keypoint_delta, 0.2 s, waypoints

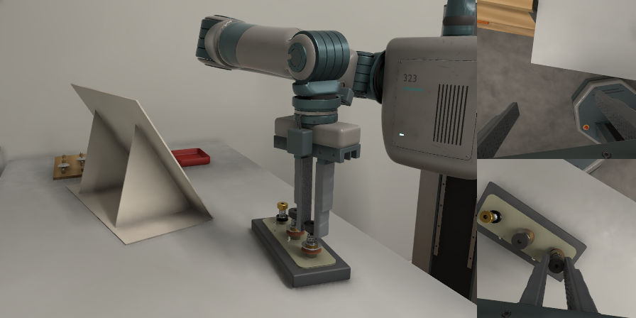R 112 281 637, 0 100 0, 64 0 -76, 24. L 403 164 466, 0 100 0, -62 0 78, 128. Base. Camera 361, 0 26 97, 100 1 0

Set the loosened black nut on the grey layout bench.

R500499501509500470491500529 L500500500 B500500500
